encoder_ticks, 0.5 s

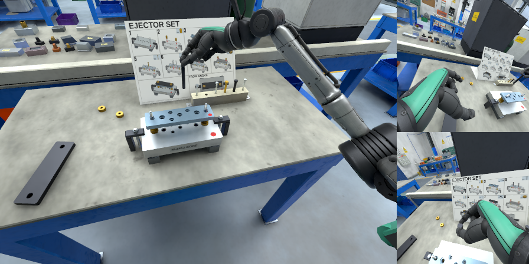R joints 59 41 -31 96 70 -62 53, 620 -118 249, 4 75 -66, 100 -6 0, 4, tips 16 33 124, 16 58 125, 7 45 63, -10 42 56, -22 42 51. L joints 84 92 -80 101 143 -40 7, 518 327 231, 6 -84 -54, -100 -8 0, 54, tips 15 0 124, 15 -93 126, 6 -44 74, -10 -40 66, -22 -39 60. Torso joints 228. Base. Head -15 39. Camera 144 -22 479, 65 -20 -73, -26 -97 4
2717,2516,1690,3145,2839,1341,2651,4,16,33,124,16,58,125,7,45,63,-10,42,56,-22,42,51,3006,3091,1142,3196,3670,1596,2126,54,15,0,124,15,-93,126,6,-44,74,-10,-40,66,-22,-39,60,228,0,0,2048,1878,2492

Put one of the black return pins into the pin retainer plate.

2699,2459,1676,3135,2999,1292,2440,0,18,49,119,19,42,119,7,45,63,-11,42,56,-22,42,50,3006,3091,1142,3196,3670,1596,2126,54,16,0,124,15,-93,126,6,-44,74,-10,-40,66,-21,-39,60,228,0,0,2048,1878,2491
